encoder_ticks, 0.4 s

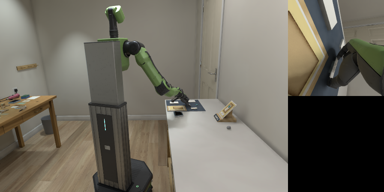R joints -9 35 83 -26 -13, 463 -485 13, 24 -65 -73, 94 33 1, 41, tips 15 8 124, 15 85 125, 6 43 73, -10 41 65. Torso joints 787. Base. Camera -1149 -761 561, 88 40 -27, 40 -92 -4
1946,2451,2990,1751,1904,41,15,8,124,15,85,125,6,43,73,-10,41,65,787,0,0,2048

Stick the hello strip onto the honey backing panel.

1945,2453,2995,1748,1906,37,15,9,124,15,81,125,6,43,72,-10,41,63,787,0,0,2048
